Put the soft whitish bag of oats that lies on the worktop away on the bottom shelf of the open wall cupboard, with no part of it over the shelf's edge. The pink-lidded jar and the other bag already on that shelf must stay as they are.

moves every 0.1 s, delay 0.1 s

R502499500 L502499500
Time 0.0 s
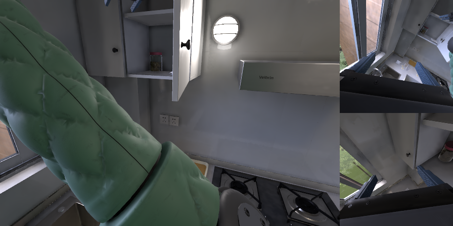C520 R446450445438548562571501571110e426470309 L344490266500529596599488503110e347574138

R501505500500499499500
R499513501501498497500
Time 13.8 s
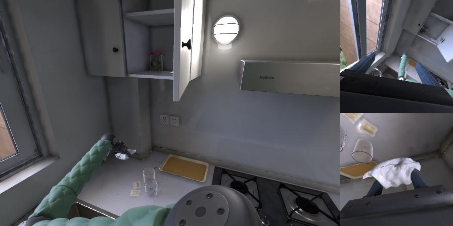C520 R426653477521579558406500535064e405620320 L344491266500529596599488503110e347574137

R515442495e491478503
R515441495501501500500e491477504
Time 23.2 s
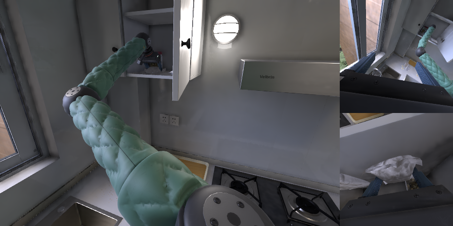C520 R476521517523575562407500536080e429537377 L344490265500529596599488503110e347574136

R496468484
R493467476
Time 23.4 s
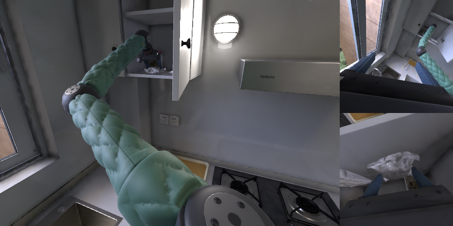C520 R475516515523575562406500535080e428533375 L344490265500529596599488503110e347574136

R489472466e483495480
R484479457e475501473
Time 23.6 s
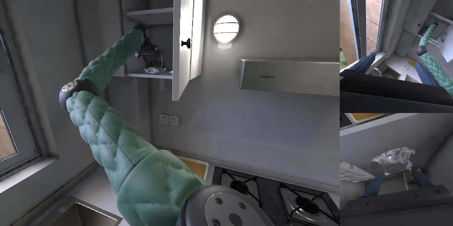C520 R474510510523575562407500536080e425531372 L344490265500529596599488503110e347574136

R482485451e471506469
R483489451e471510467
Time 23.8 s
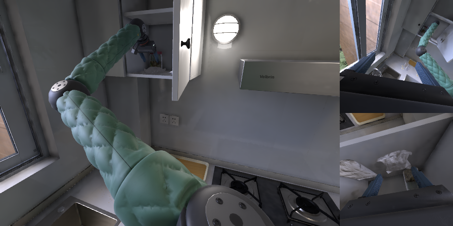C520 R471507504523574563406499535080e422531368 L344490265500529596599488503110e346574136

R483490450e472510467
R484490452499501499530e475511469
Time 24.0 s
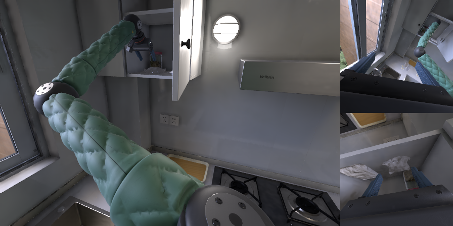C520 R466504492523574563406499535080e414532359 L344491266500529596599488503110e347574137

R485491453e476511468
R487491459500500500500
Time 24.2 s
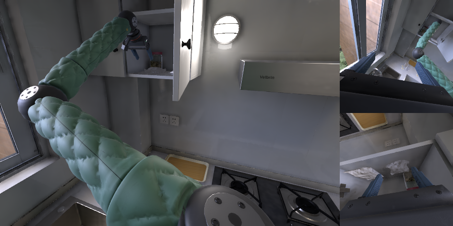C520 R463503482524574562407500536083e410533352 L344491266500529596599488503110e347573137

R488492464
R493495475
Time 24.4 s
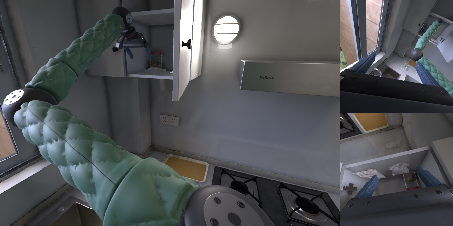C520 R460502476524574563406500535110e407534349 L344491266500529596599488503110e347574137

R497497487
hold
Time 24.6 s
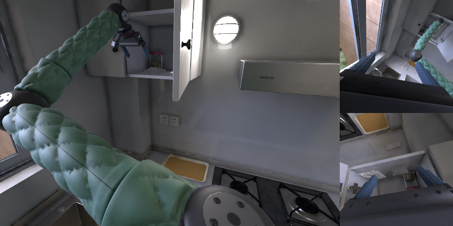C520 R458501470523574563406500535110e405535346 L344491266500529596599488503110e347574137

hold
hold
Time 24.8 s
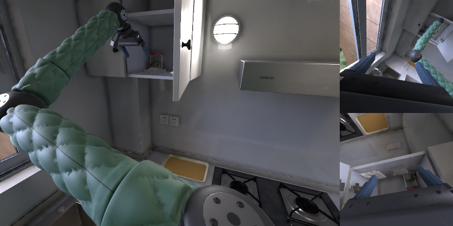C520 R458500469524574563406500535110e405535345 L344491266500529596599488503110e347574137

R502499500
hold
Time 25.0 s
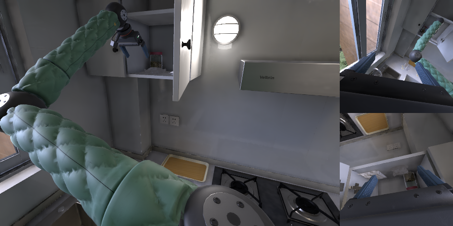C520 R458501470524574563406500535110e405535345 L344491266500529596599488503110e347574137

R502498498
hold
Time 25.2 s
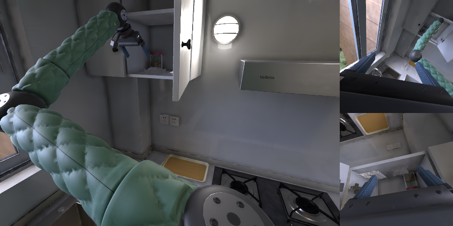C520 R458501470524574563407500536110e405535345 L344491266500529596599488503110e347574137

hold
hold
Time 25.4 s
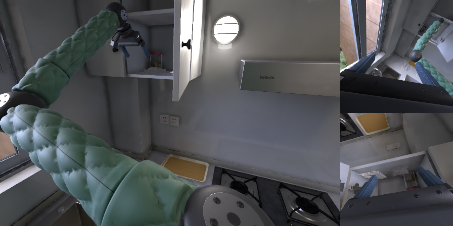C520 R458501469524574563407500536110e405535345 L344491266500529596599488503110e347574137

hold
hold
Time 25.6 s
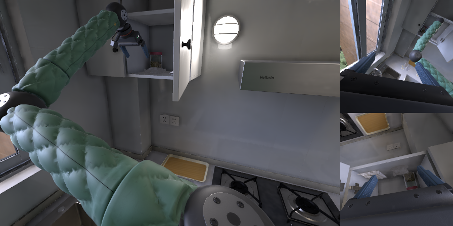C520 R458501469524574563407500536110e405535345 L344491266500529596599488503110e347574137

hold
hold
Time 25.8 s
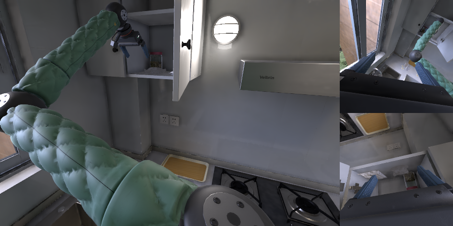C520 R458501469524574563407500536110e405535345 L344491266500529596599488503110e347574137

hold
hold
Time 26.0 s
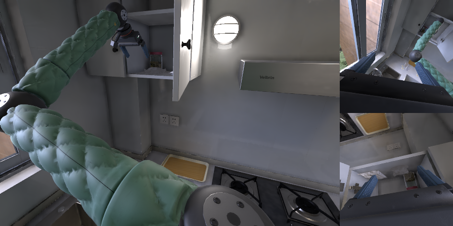C520 R458501469524574563407500536110e405535345 L344491266500529596599488503110e347574137

done
